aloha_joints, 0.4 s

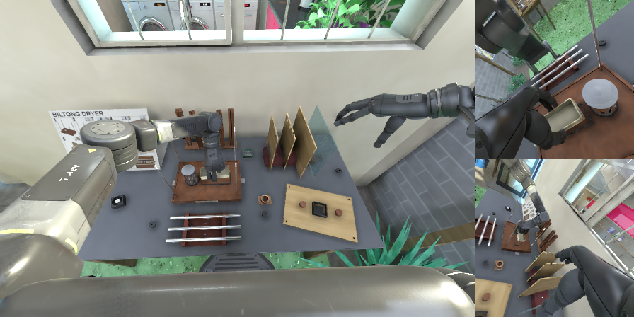R joints 108 91 -102 111 123 -57 -43, 386 -346 374, 12 17 -98, 56 80 21, 96, tips 15 -12 123, 21 106 124, 4 106 125, -13 107 122, -28 104 102. L joints 74 12 -104 56 109 -88 -134, 447 89 94, 12 1 -99, 99 7 12, 43, tips 15 -17 124, 24 -74 125, 6 -75 125, -10 -43 56, -22 -42 50. Torso joints 369. Base. Head -2 54. Camera 67 -5 711, 58 -2 -81, -3 -100 0
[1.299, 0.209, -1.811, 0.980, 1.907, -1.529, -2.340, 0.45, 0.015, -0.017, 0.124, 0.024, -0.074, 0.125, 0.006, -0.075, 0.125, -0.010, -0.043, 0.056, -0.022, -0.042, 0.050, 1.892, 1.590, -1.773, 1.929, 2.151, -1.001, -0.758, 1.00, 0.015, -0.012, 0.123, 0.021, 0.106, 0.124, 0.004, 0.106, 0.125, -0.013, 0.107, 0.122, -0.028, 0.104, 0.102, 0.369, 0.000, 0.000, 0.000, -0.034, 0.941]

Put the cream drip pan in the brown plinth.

[1.250, 0.161, -1.821, 0.891, 1.867, -1.527, -2.436, 0.30, 0.016, -0.029, 0.123, 0.023, -0.067, 0.124, 0.006, -0.068, 0.124, -0.010, -0.043, 0.055, -0.022, -0.042, 0.050, 1.892, 1.590, -1.774, 1.929, 2.152, -1.000, -0.759, 1.00, 0.015, -0.012, 0.123, 0.021, 0.106, 0.124, 0.004, 0.106, 0.125, -0.013, 0.107, 0.122, -0.028, 0.104, 0.102, 0.369, 0.000, 0.000, 0.000, -0.035, 0.941]
